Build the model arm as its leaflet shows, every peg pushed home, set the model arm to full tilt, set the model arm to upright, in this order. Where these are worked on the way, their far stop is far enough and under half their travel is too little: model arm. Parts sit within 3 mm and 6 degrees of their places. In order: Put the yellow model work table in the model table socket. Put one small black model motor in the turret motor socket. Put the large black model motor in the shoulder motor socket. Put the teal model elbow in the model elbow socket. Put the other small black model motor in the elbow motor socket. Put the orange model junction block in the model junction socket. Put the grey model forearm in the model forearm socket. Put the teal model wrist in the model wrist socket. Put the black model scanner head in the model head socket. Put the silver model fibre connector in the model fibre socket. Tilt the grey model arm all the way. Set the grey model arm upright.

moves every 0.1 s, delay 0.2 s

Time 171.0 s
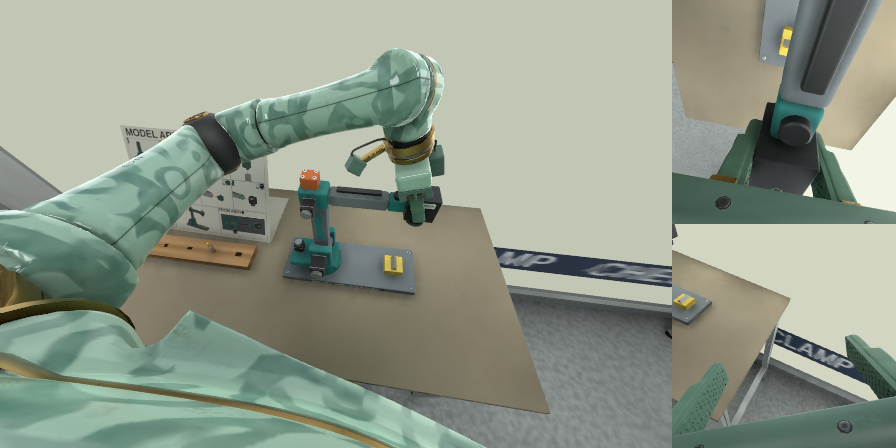C552 R626556246490550586587462532110e597482245 L535578322534594494515500599042e445548330 E521552

hold
L493500501
L497500500
L499500500
L500500500
L500500499
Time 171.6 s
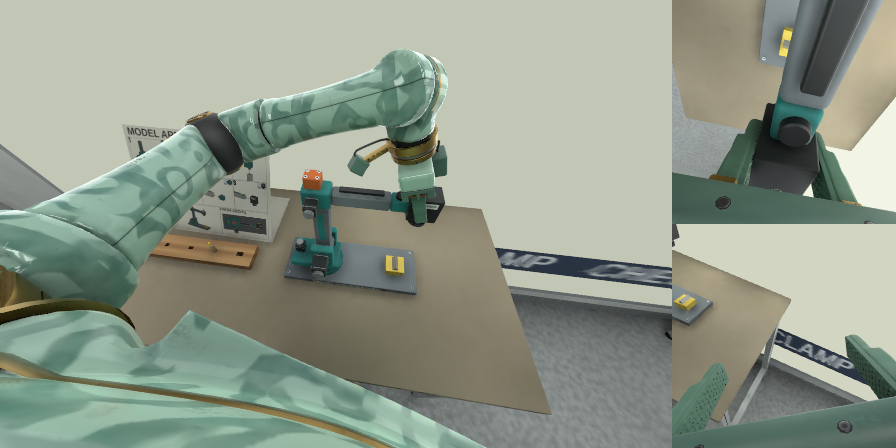C552 R626556246491550586587462532110e598482245 L536579322534594494515501599042e448548330 E521552

L501500499
hold
hold
L501499499500501500524
hold
hold
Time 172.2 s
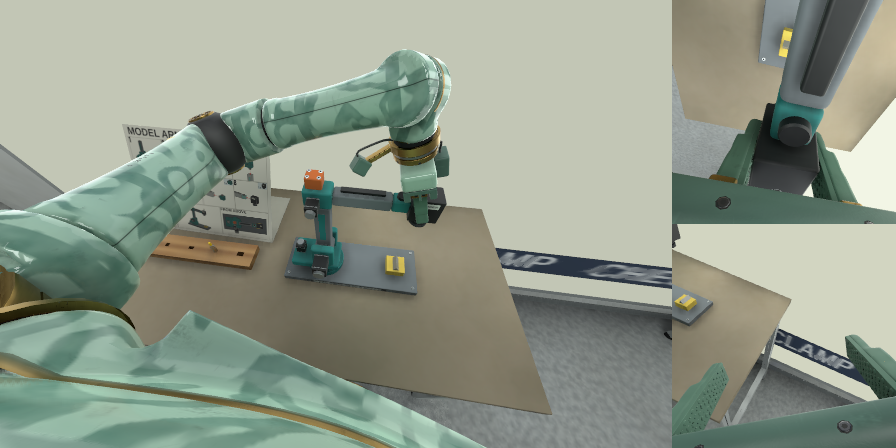C552 R626556246491550586587462532110e598482245 L536579322533594495514501599042e449548330 E521552

L500500500
hold
hold
hold
L498495499
L496490500
